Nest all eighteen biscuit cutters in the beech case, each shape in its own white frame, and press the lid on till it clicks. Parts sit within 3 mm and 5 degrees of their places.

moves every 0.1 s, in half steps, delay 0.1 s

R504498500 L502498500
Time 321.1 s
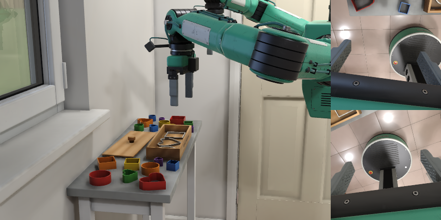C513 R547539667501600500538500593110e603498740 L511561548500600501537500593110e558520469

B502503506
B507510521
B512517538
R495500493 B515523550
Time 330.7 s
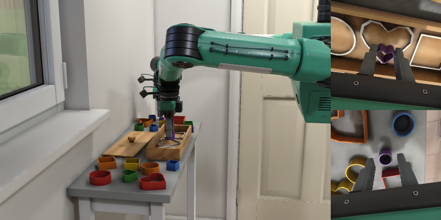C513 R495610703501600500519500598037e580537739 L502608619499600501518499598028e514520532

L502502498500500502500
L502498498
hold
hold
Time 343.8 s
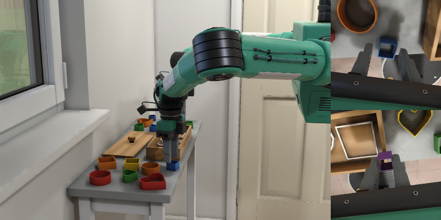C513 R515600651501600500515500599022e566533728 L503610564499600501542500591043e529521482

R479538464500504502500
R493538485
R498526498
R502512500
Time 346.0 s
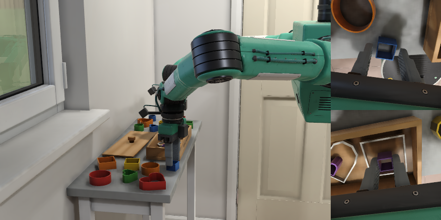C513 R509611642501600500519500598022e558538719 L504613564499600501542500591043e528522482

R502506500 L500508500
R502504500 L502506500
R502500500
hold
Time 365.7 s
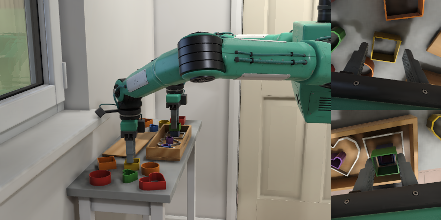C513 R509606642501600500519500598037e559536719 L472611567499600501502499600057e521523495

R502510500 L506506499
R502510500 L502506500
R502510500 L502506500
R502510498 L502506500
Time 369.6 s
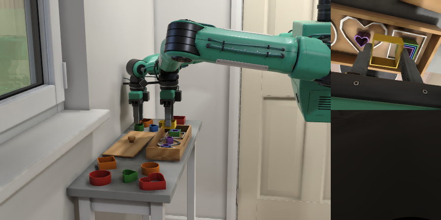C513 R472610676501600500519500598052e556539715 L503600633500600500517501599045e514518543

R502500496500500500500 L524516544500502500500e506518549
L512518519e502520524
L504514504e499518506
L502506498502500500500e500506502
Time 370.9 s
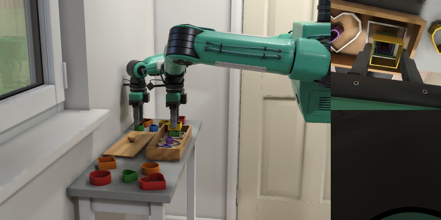C513 R473611675501600500519500598052e556539715 L507605641500600500518500598045e515521554

L502500498
R500500498 L502502496
R502504498 L503504494
R502506498 L500508496502500500500
R502504498 L500510498
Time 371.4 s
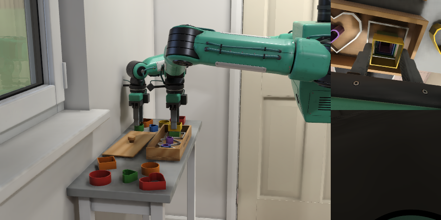C513 R473612675501600500519500598052e555540715 L507606641500600500519500598045e515521554

R502504498 L500510496
R502506498 L502508496
R502506498 L502508498
R502506498 L502508498
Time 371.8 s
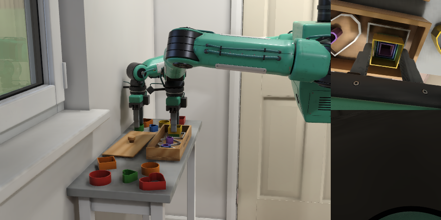C513 R473613676501600500520500598052e555541715 L507608641500600501519499598045e515523553

R500506498 L500510498
R500506498 L502510498
R502504498 L502510498
R502504498 L502508498
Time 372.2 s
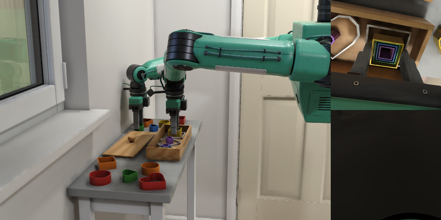C513 R472615675501600500519500598052e555542714 L507611641500600501519499598045e515525554

R502502498
R502500498
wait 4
L500500496
hold
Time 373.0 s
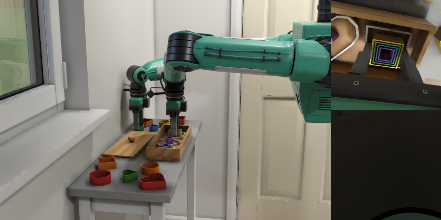C513 R473616675501600500519500598052e555542714 L507612641500600501519499598045e515525554

hold
hold
R502498498500500500479 L502498498500500500510
L502498498500500500506
hold
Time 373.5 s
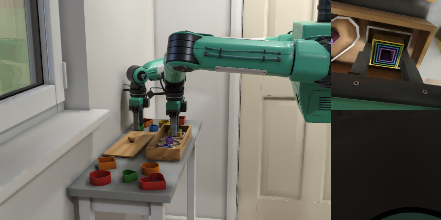C513 R473616675501600500519500598044e555542714 L507612641500600501519499598045e515526554

hold
L502490498
L502476498
R502496498500500500490 L500454496e502472498
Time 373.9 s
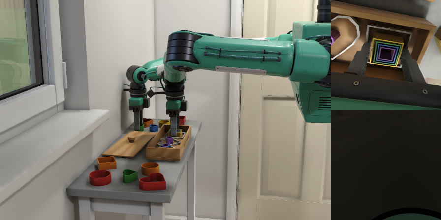C513 R473616675501600500519500598039e555542714 L507611641500600501519499598051e515525554

L499430492
R502488498 L491434467500496502500
R502474498 L480466432500492500500
R503450488 L470492407500488500500
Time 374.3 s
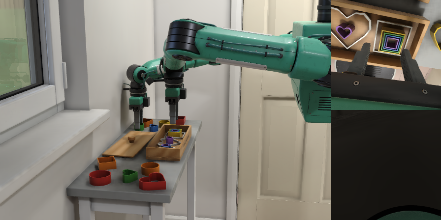C513 R473614676501600500519500598038e555542715 L505598636499600501517499599051e515517549

R508428475 L467502399500486500500e496496415
R518430451 L469502399500484500515e502490416
R531456423 L471500403500484500500
R537482403 L469502403498484500500
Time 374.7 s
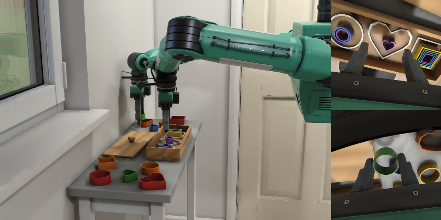C513 R475601668500600500520500598038e555535715 L498599614499600501505499600065e515515530

R536492397e477492466 L467502401498482500500
R536498397 L469502401500482500500
R538498397 L471500403500484500500e519502421
R540500397 L471502403498484500500e520504430
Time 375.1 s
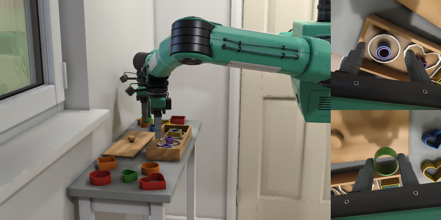C513 R483600645501600501520499598038e551533709 L491600593499600501492499600066e517515511

R537498399 L469502403498484500500e522506434
R538498397 L469502403500484500500e526506430
R538498397 L471502405500486500500e526506440
R537500399 L474500415500488500500
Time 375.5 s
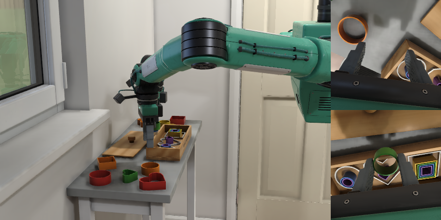C513 R491600623501600501520499598038e546534699 L484600571499600501480499598066e523516494

R537500401 L478500430500490500500
R534504411 L485500448498492500500
R529512426 L491498469
R520518452 L495498486
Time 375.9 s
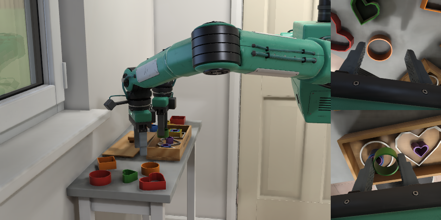C513 R498601601501600501520499598038e541534685 L480601556500600500474499596066e528517483

R510518477
R505514494
hold
hold
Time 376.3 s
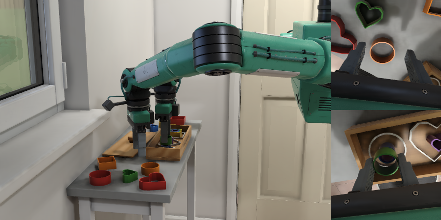C513 R500605597501600500520500598038e540537680 L479601555500600500474500596066e529518482

hold
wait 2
L504496504
R504498504
hold
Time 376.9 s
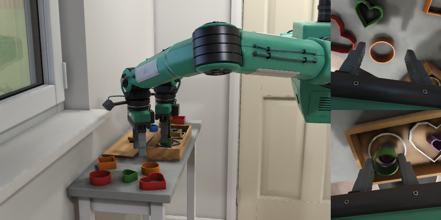C513 R500605597501600500519500598038e540537680 L479601556500600500474500596066e529517483

L502498502
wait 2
R502500502
R500504502
R500508502
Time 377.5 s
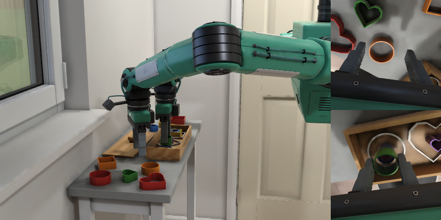C513 R500605597501600500519500598038e540537680 L479601556500600500474500596066e529517483

R502510502
R502510502500500502500
R502508502
R502508502
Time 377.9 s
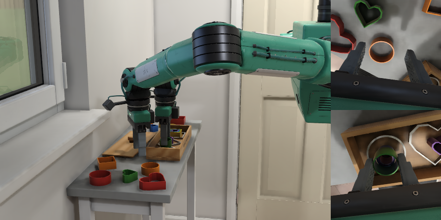C513 R500608597500600500519500598038e540538680 L479601556500600500474500596066e529517483

R502510502
R502510502
R502508502
R502508500
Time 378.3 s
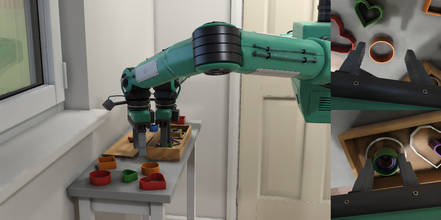C513 R500610597500600500519500598038e540539680 L479601556500600500474500596066e529517483

R504510500
R504510502
R502504502
hold
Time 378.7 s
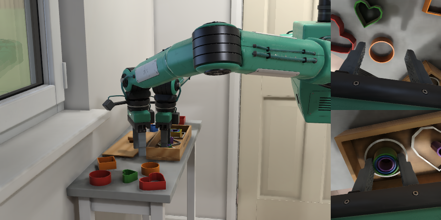C513 R500612597500600500519500598038e540541680 L479601556500600500474500596066e529517483

hold
R502500500500500500510
R502500500500500500507
R502496502
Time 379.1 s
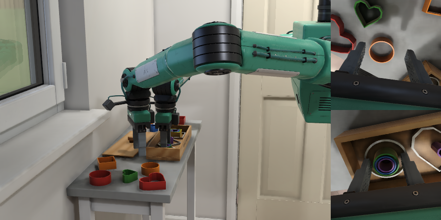C513 R500613597500600500519500598048e540541680 L479601556500600500474500596066e529517483

R502482502
R502464502
R504438500
R501422506 L502498502500498502500
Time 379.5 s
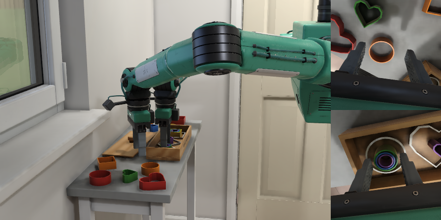C513 R500607597500600500520500598045e540539680 L479601556500600500474500596066e529517483

R494436542500496500500 L493498511499498506500
R489466577500492500500 L480498522497500512500
R485488599500490500500 L458498542492500523500e476488548
R485496603500490500506 L441498557491500533500e468484567
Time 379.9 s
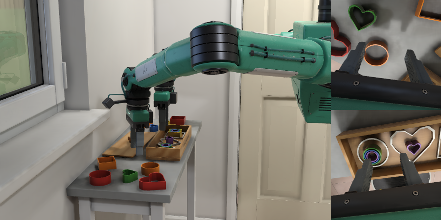C513 R498596608500600500516500599045e542532688 L476601559493600498473500596066e527517485

R483496603500490500500 L430502560490500539500
R483498599500488500500 L431510554490500539500
R485498599500488500500 L445524535491500531500
R485498603500488500500 L460534516494500522500
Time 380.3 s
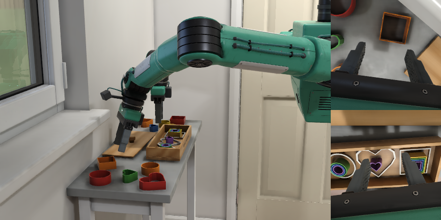C513 R494596631500600500507500600051e548532703 L461603571466594491473500596066e521515499

R485498601502488500500 L478530504
R483498599502488500500 L488520499500500504500e495510514
R483498599500488500500e532498543 L498510498
R483502599500488500500e529496537
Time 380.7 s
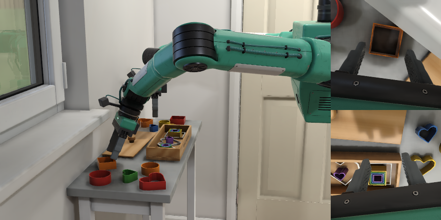C513 R490596653500600500497500600051e556532716 L456609572460591489473500596066e518518505

R485518593502490500500e523510530
R489536579500492500500e518524522
R494550548500494500500e507526509
R499556516
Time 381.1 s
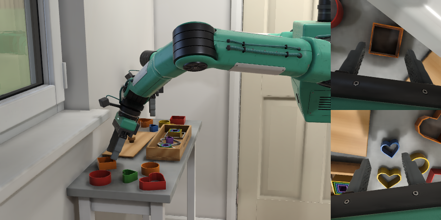C513 R486602672500600500490500600051e562534724 L456609572460591489473500596066e518518505

R500542500
R500524498
R502510498
hold
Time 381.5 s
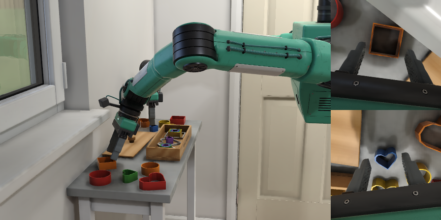C513 R486611673501600500490500599051e562538724 L456609572460591489473500596066e518518505

hold
R502498500
hold
R502498498 L500498498
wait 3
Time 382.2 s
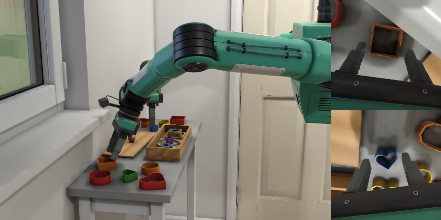C513 R486611672500600500490500599051e562538724 L456609572460591489473500596066e518519505

R502504500
R502512500
R500518500
R500520498
R502514498
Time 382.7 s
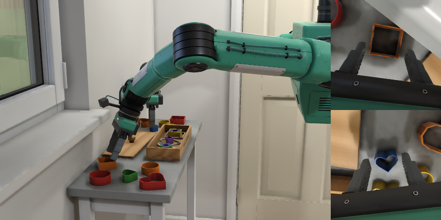C513 R486613673500600500490500599051e562539723 L456609572460591489473500596066e518519505

R504506500500500500479
R502502500
hold
hold
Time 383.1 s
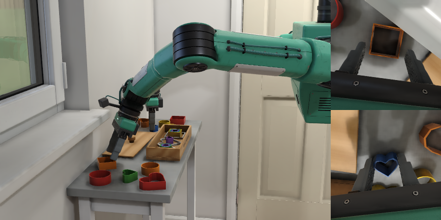C513 R486616672500600500490500599039e562541723 L456609572460591489473500596066e518519505

R502496500
R502484500
R502466498500502500500
R507440487500504500500
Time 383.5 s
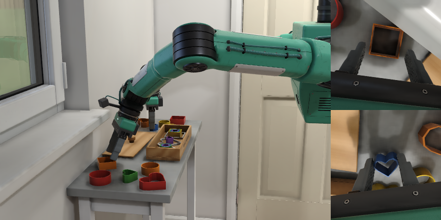C513 R486614673500600500490500599038e562540723 L456609572460591489473500596066e518519505

R511426471500506500500
R519440444500510500500
R528468416500512500500
R529486402500514500500
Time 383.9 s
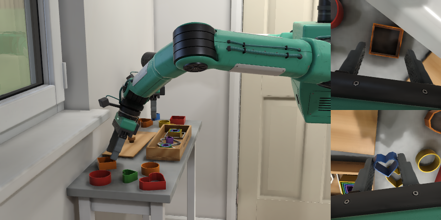C513 R489601663500600500496500600038e561534723 L456609572460591489473500596066e518518505

R531496398500516498500
R531500400500514498500
R531500402500514500500
R531500402500514500500e467496449
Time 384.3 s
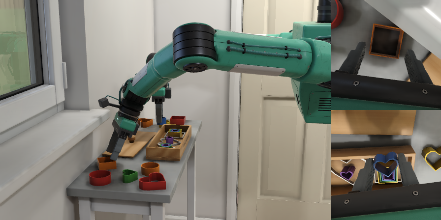C513 R495600641501600501507499600038e555534714 L456609572460591489473500596066e518519505

R531502406498514500500
R525508420498510500500
R522516440500508500500
R513520467 L502498500
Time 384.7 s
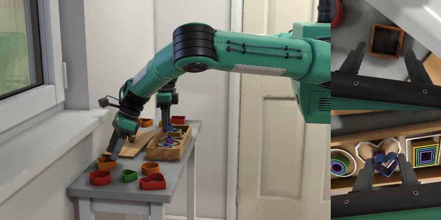C513 R501602623501600501516499599038e548534703 L456609571460591489473500596066e518519505

R505518488
hold
hold
hold
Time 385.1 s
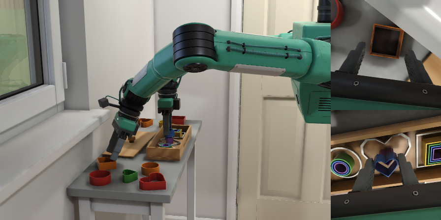C513 R502605620501600501518499598038e546536700 L456609571460591489473500596066e518519505

R502498500
R502500500
R504502502 L506500501
R504504502498500502500 L508502503
R502506502 L506504503
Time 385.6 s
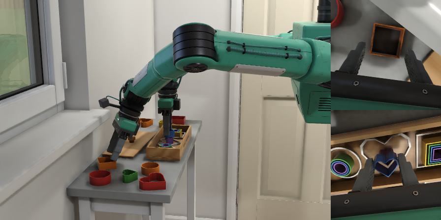C513 R502606620501600500518499598038e546536700 L456609571460591489473500596066e519519505

R502510500 L504506500
R502510500 L502506500
R502510500 L500506500
R504510500500502500500 L500506500
